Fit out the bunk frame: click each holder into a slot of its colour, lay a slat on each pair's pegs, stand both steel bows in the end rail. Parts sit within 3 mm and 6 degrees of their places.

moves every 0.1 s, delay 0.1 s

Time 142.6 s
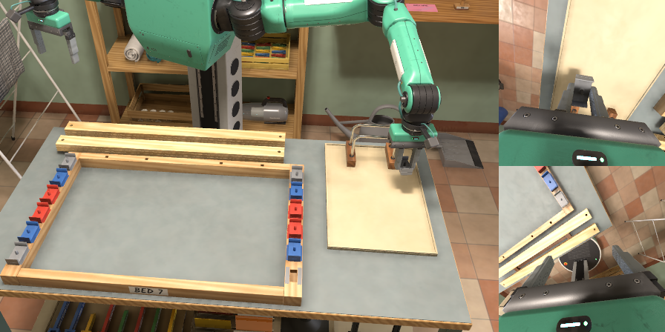C541 R364676570500600500411500546110e299636636 L598732514501600501400501499029e592656605

L460498463500501500500e492514461
L460498462499502500500e490515460
L460500462e488518460
L461499463
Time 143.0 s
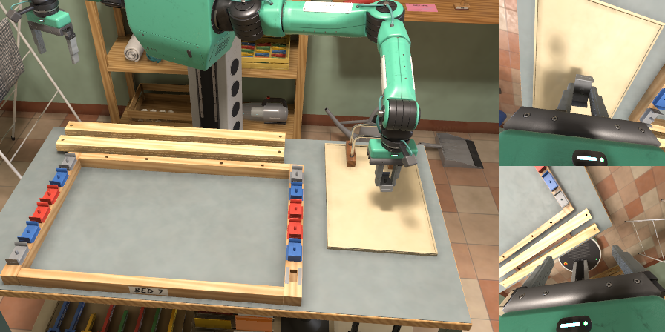C541 R364676570500600500411500546110e299636636 L581732497500600501400500501029e589662589

L461498463500501500500
L461499463500502500500
L460499463
L460498463499501500500
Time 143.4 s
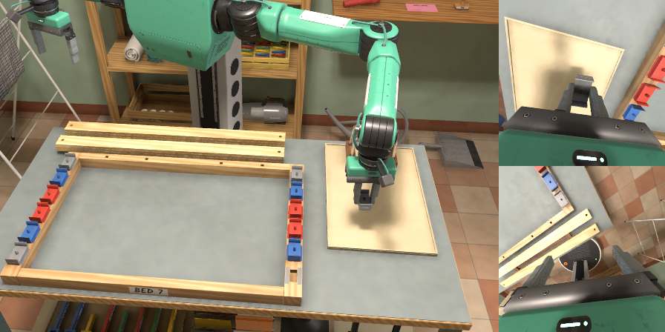C541 R364676570500600500411500546110e299636636 L565732481500600501400500503029e582670572

L461498463499501500500
L461498462
L461499463500501499500
L460499463500502499500e458509458
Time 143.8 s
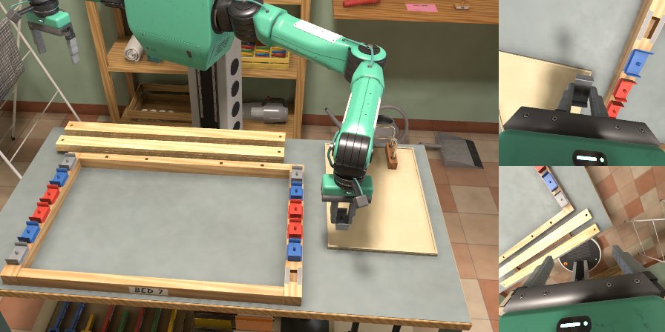C541 R364676570500600500411500546110e299635636 L548732465500600501400500504029e570677555

L460498463
L461497462499501500500
L462500464499501500500
L466508469499501500500
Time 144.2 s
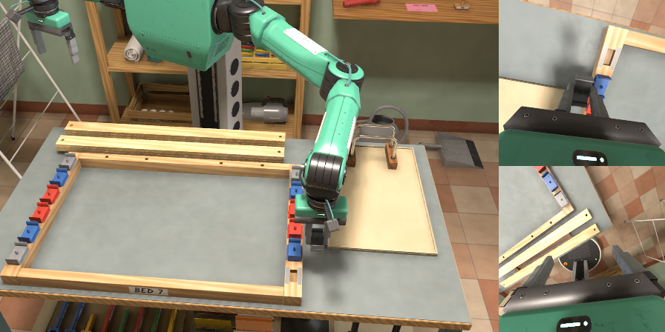C541 R364676570500600500411500546110e299635636 L530732446500600502400500507029e546680535

L473516476499501500500
L485519486
L495516496
L500509501
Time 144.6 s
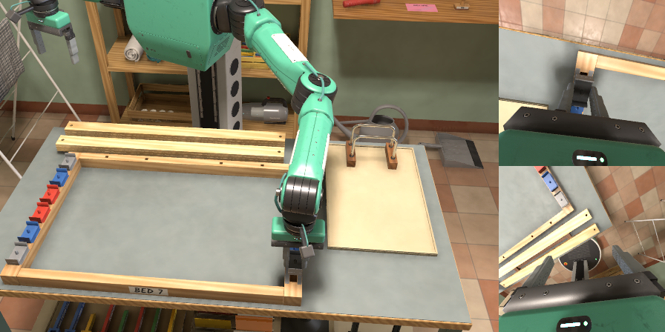C541 R364676570500600500411500546110e299635636 L520738437500600501400500508029e535682529

hold
hold
hold
hold
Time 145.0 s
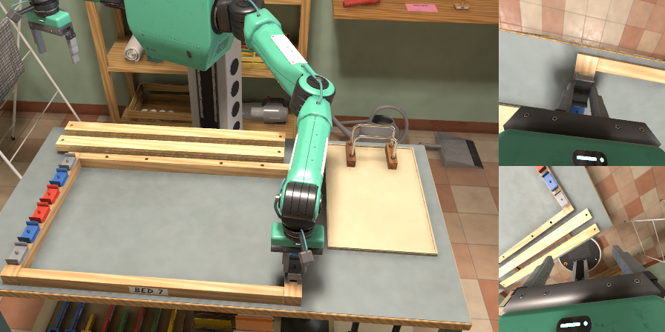C541 R364676570500600500411500546110e299635636 L520740437500600501400500508029e534683529

hold
L500498503
hold
hold
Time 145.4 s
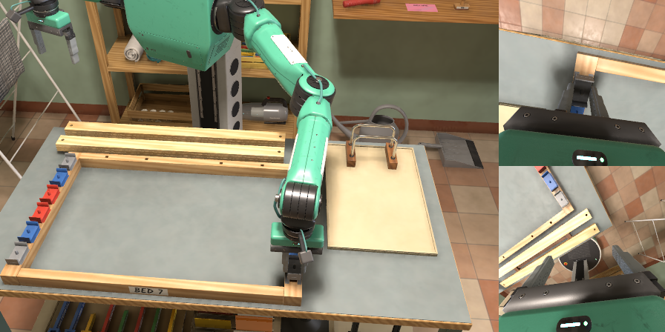C541 R364676570500600500411500546110e299635636 L520740437500600501400500508029e535683529

hold
L499500501
L499502501
L499504501
L499505502
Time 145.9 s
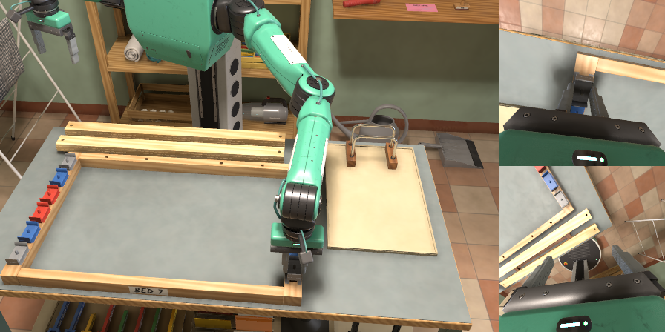C541 R364676570500600500411500546110e299635636 L520741437500600501400500508029e534683529

L500506502
L500508502
L500517502
L500525502
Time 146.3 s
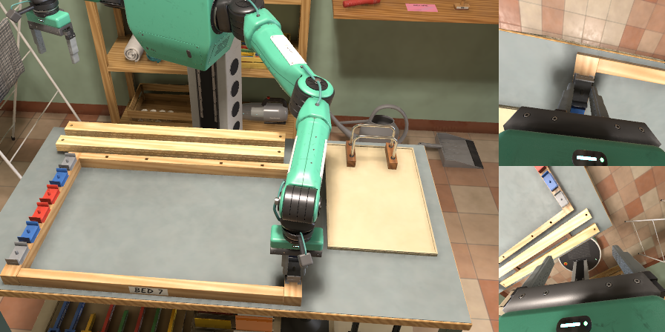C541 R364676571500600500411500546110e299635636 L520743437501600501400500508029e534684529

L500525502
L500516502
L500507502
L500498502
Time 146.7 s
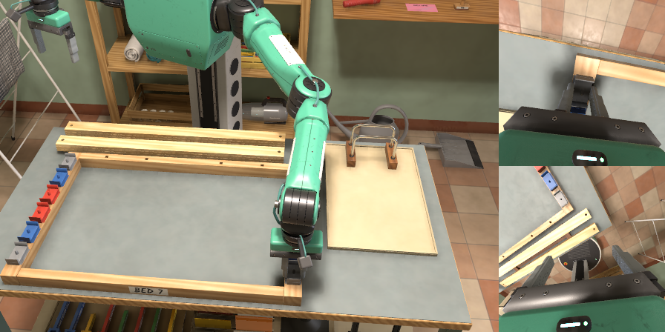C541 R364676571500600499411500546110e299636636 L520745437500600500400500508029e533685529

L500496502
L500495502
L500495503500500500500
hold
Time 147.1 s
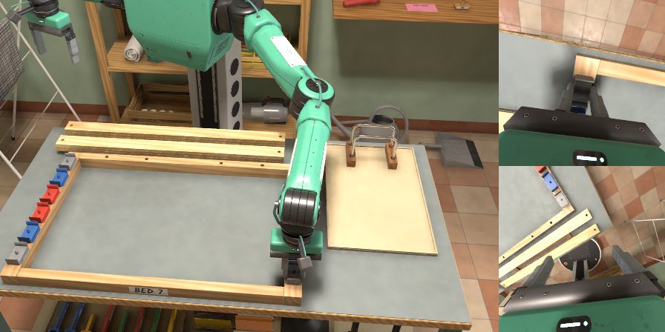C541 R364676570500600500411500546110e299636636 L520745437500600500400500508029e534685529

hold
L499497503
hold
hold
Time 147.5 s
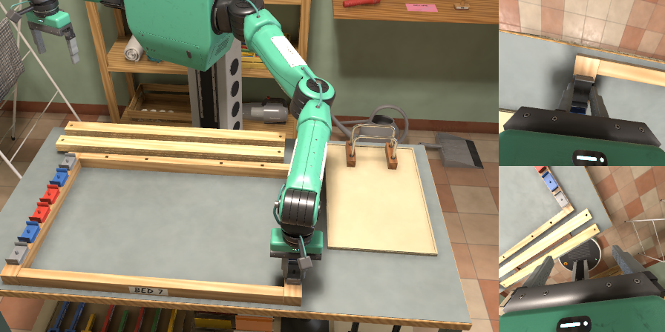C541 R364676570500600500411500546110e299635636 L520745437500600500400500508029e535685530

hold
L500497502500500500513
hold
hold
hold
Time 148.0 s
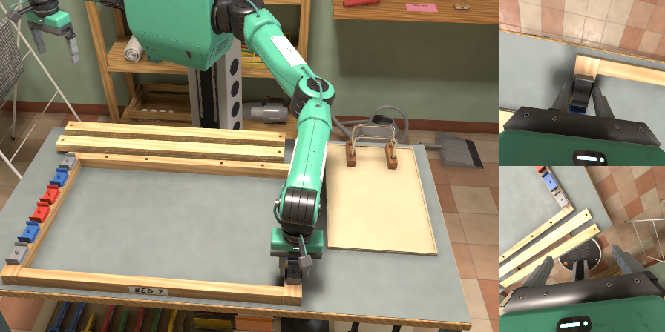C541 R364676571500600500411500546110e299635636 L521744437500600500400500508042e535685530

L499499502
L499489502
L498477503500501500500
L491470513500505500500
